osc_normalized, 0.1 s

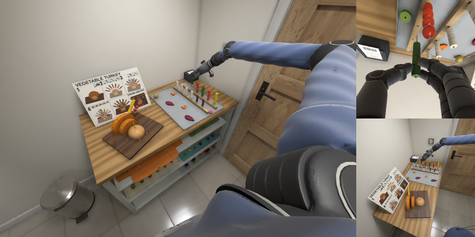R 929 -679 175, 69 22 -69, -34 94 -4, 9, tips 0 -17 175, 15 14 177, -15 16 178. Base. Camera 126 -52 662, 62 -37 -69, -51 -86 0

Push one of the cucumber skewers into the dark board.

[-0.051, 0.046, 0.076, 0.014, 0.006, 0.006, 1.00, 0.000, 0.000, 0.000, 0.000, 0.000, 0.000, 0.000, 0.000, 0.000, 0.000, 0.000, 0.000]
